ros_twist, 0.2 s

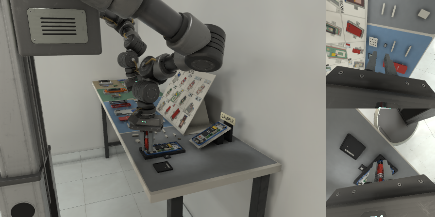R 276 11 42, 0 0 -100, -87 50 0, 15. L 338 348 133, 35 5 -94, -94 1 -35, 22. Base. Camera 105 -773 430, 27 92 -29, 96 -28 0

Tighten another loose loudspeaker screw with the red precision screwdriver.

right_twist: {linear: {x: 0.002, y: 0.001, z: -0.001}, angular: {x: 0.00, y: 0.00, z: 2.22}}
right_gripper: {position: 0.000}
left_twist: {linear: {x: 0.000, y: 0.000, z: 0.000}, angular: {x: 0.00, y: 0.00, z: 0.00}}
left_gripper: {position: 0.022}
cmd_vel: {linear: {x: 0.000, y: 0.000}, angular: {z: 0.00}}
